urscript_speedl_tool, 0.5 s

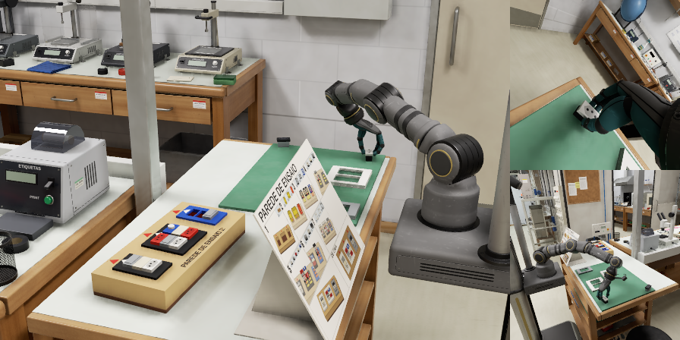R 358 755 2010, 0 100 0, 99 0 -13, 21, tips 13 22 105, 18 56 106, 3 56 105. Base. Camera 793, 0 38 93, 100 0 0

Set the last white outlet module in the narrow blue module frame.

speedl(in_tool([0.001, 0.000, -0.017, 0.00, 0.00, 0.00]), a=5)
rq_move(241)
set_thumb([0.002, 0.014, -0.004])
set_index([0.000, -0.008, -0.003])
set_middle([0.000, -0.005, -0.001])
set_base([0.000, 0.000, 0.000])
